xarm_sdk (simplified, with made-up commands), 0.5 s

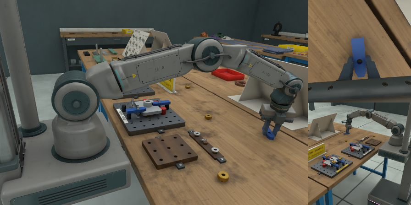R 776 -85 16, 10 15 -98, 82 -58 -1, 26. Base. Camera 10 -590 460, 40 83 -39, 91 -42 3
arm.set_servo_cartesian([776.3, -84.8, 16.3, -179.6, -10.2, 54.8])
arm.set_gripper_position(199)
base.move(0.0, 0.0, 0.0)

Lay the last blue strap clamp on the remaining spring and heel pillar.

arm.set_servo_cartesian([754.9, -66.2, 101.8, -179.8, -10.2, 60.9])
arm.set_gripper_position(0)
base.move(0.0, 0.1, 0.0)
